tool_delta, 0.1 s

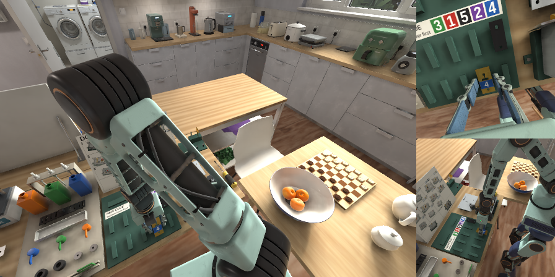R -215 735 254, 0 100 -1, 88 0 48, 44. Base. Camera 771, 0 69 73, 100 0 0

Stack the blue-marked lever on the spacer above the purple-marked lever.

R500500500500500500460
